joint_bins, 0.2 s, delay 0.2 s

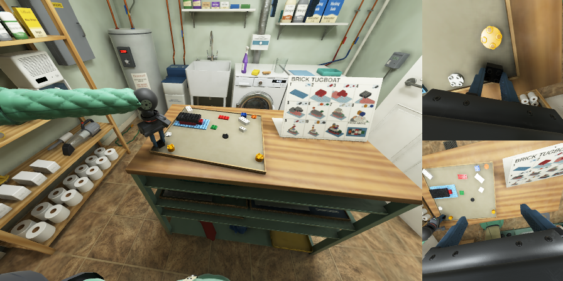R joints 130 36 -101 81 -60 107 -133, 787 -207 488, 0 0 -100, 0 -100 0, 110. L joints 105 63 -108 126 92 -82 -65, 622 290 33, 0 0 -100, -80 60 -1, 30. Torso joints 562. Camera 146 8 470, 75 6 -65, 8 -100 0

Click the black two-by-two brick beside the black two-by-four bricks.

128 128 128 128 128 128 128 255 130 117 133 119 135 123 142 3 128
